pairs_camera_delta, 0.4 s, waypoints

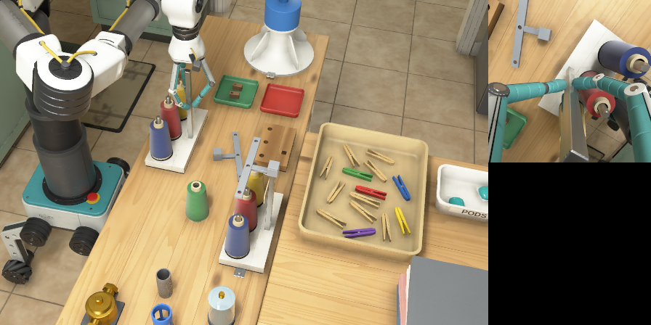R -136 -148 1552, -2 71 71, -98 -14 11, 8, tips 0 -11 198, 11 4 199, -10 2 198. Base. Camera 1214, 3 -66 -75

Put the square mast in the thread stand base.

position x=-1 y=+6 z=+8 rotation rx=-0.3 ry=+0.0 rz=-0.1 grip=-8 thumb thumb_x=+0 thumb_y=+1 thumb_z=+0 index index_x=-12 index_y=-2 index_z=-4 middle middle_x=+12 middle_y=-2 middle_z=-4 | base forward=+0 left=+0 turn_left=+0.0
